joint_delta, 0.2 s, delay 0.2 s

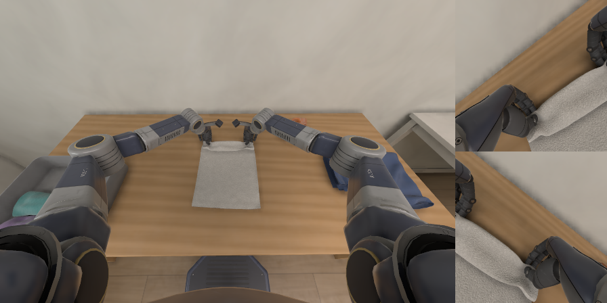R joints 21 73 -94 57 63 -52 42, 644 -101 822, -16 8 -98, 99 6 -15, 2, tips 16 40 122, 21 57 125, 4 57 124, -13 53 122, -28 55 110. L joints 21 74 -95 57 64 -52 43, 643 99 822, -16 -8 -98, -99 6 16, 3, tips 16 -41 122, 21 -59 124, 5 -60 125, -12 -56 121, -28 -58 109. Torso joints 569. Base. Head 0 52. Camera 111 0 1423, 62 0 -79, 0 -100 0

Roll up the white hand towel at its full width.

R568501455641332543672499t500511496i499491497m500498499r500499500l500499500 L571497462645321541672497t500492497i500507498m500504498r500500500l500501500 B500500500 E501500
